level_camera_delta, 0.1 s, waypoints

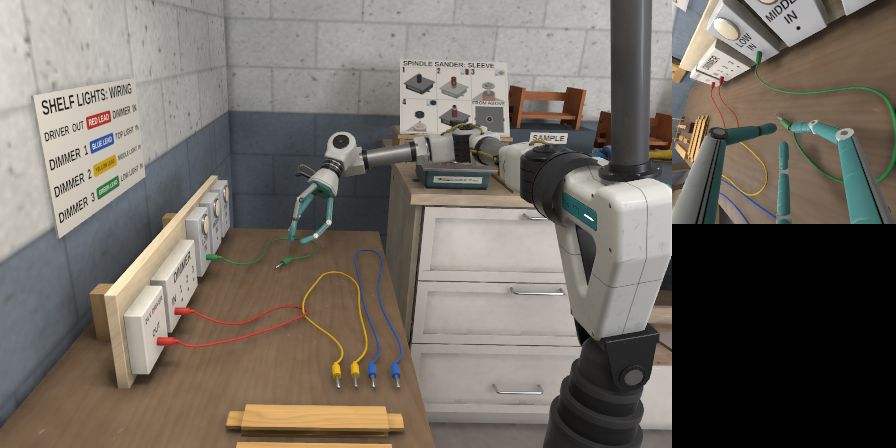R -89 469 1167, -40 67 -63, 36 74 56, 26, tips 0 -19 199, 17 10 200, -17 9 200. Base. Camera 529, 1 35 94, 100 -3 0

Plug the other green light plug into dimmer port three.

R504510504501496500501t500500500i500500500m500500500 B500500500
